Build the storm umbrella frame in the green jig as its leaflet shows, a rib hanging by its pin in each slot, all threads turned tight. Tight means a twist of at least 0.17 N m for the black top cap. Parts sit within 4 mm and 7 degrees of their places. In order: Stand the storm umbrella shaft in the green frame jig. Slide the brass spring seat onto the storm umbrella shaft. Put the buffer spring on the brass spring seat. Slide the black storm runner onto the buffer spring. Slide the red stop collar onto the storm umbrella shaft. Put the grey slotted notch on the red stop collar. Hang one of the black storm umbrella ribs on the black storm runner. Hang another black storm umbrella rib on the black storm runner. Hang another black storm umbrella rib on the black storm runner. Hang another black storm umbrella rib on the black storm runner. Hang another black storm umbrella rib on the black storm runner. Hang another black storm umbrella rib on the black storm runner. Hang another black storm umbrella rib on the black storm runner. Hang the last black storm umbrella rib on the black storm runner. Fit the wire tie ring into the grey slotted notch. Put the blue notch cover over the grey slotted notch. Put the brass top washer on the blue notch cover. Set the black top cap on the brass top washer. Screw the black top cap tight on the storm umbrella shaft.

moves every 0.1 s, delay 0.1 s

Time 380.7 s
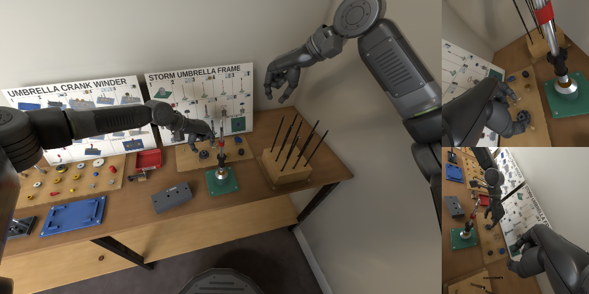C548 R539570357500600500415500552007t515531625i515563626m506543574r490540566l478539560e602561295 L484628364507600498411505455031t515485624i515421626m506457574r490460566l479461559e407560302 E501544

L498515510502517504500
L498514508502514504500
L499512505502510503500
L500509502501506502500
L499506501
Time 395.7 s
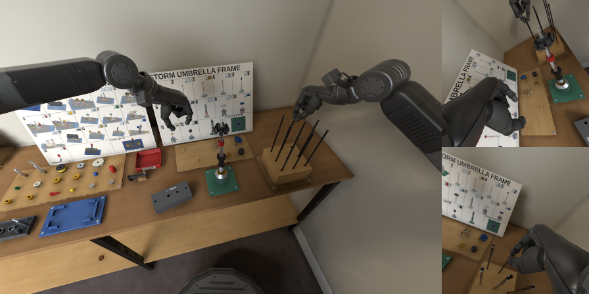C548 R560590362469595502485493599000t515539625i517553626m506543570r490540561l479539556e621573275 L468593356500600500417500445020t515478624i515429625m506456575r490460566l479461559e392537290 E501544

R500495499m500501498r500501498l500501498
R500490499
R499480499
R499470499
R499463500
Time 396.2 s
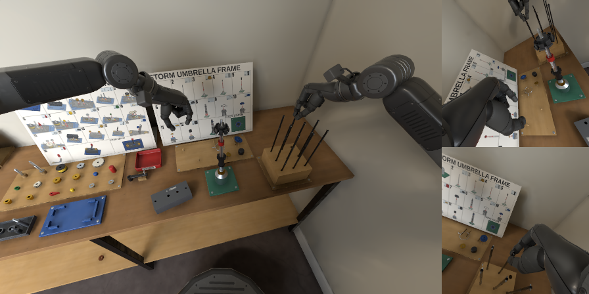C548 R560585362469595502485493599000t515538625i517553626m506544567r490541559l479540554e620571276 L468593356500600500417500445020t515478624i515429625m506456575r490459566l479461559e392537290 E501544

R498463500
R493469502
R487478505
R476489506501499499500
R466496504501499498500
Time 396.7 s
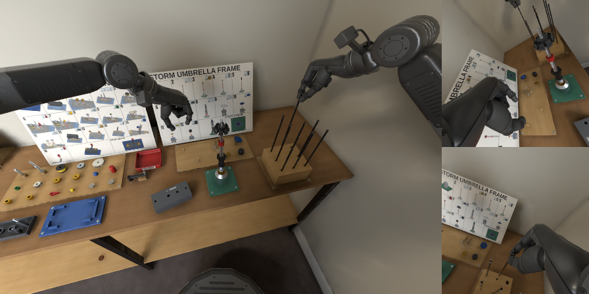C548 R557571363469595502485493599000t515538625i517553626m506544567r490541559l479540554e615566283 L468593356500600500417500445020t515478624i515429625m506456575r490460566l479461559e392537290 E501544

R457498498501499497500e482496518
R454500488501499497500
R453502478501499497500
R455504471501498498500
R457504468501498498500
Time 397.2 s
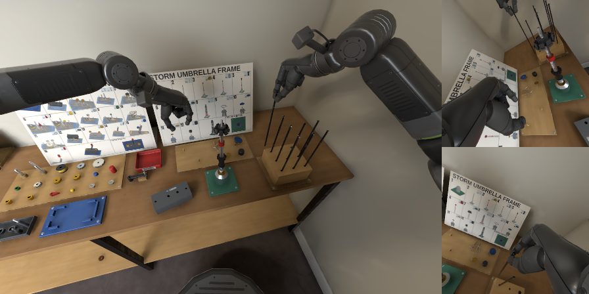C548 R534572357473596503482492598000t515538625i517553626m506544567r490541559l479540554e608565291 L468594356500600500417500445020t515478624i515429625m506456575r490460566l479461559e392537290 E501544

R459506466500498498500
R460505468500499498500
R463505472500499498500
R468504479501499498500
R474504485500499498500e483497511
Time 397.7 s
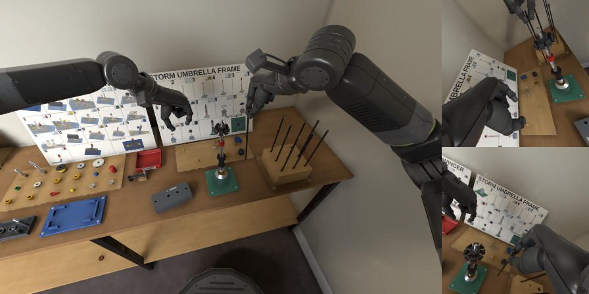C548 R517575344477597503480492598000t515538625i517553626m506544567r490541559l479540554e599566297 L468594356500600500417500445020t515478624i515429625m506456575r490459566l479461559e392537290 E501544

R481503491
R488502495
R494500497
hold
hold
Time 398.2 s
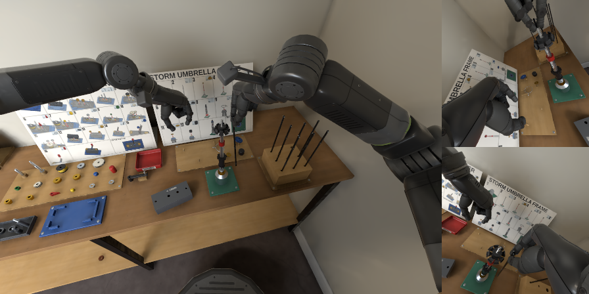C548 R509576341478598503479493598000t515538625i517553626m506544567r490541559l479540554e595565299 L468594356500600500417500445020t515478624i515429625m506456575r490459566l479461559e392537290 E501544

R501499499
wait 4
R501499499
hold
hold
hold
R499499499
R498499499
R496499498499500500500
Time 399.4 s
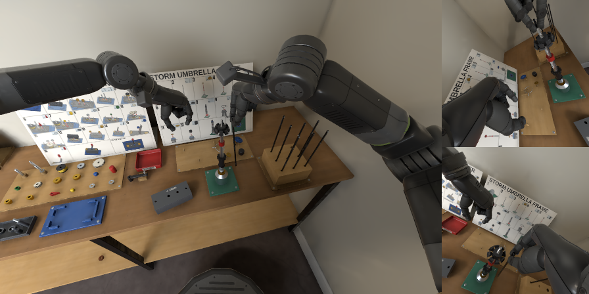C548 R509576341478598502479493598000t515538625i517553626m506544567r490541559l479540554e595566299 L468594356500600500417500445020t515478624i515429625m506456575r490459566l479461559e392537290 E501544

R495499498498500500500
R495499498
R497499497
R499499497
R500499497
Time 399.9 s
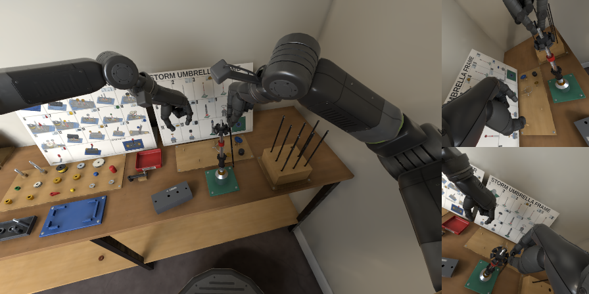C548 R507576340478598501479495598000t515538625i517553626m506544567r490541559l479540554e593565300 L468594356501600500417500445020t515478624i515429625m506456575r490460566l479461559e392537290 E501544

R500499497
R500499497
R499499497
R498499498
R497499499
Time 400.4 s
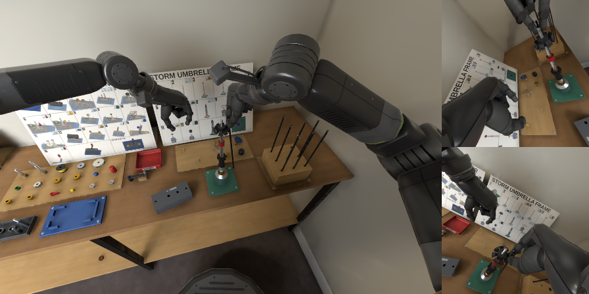C548 R506576339478598501479495598000t515538625i517553626m506544567r490541559l479540554e592565301 L468594356500600500417500445020t515478624i515429625m506456575r490459566l479461559e392537290 E501544

R497498500
hold
hold
hold
hold
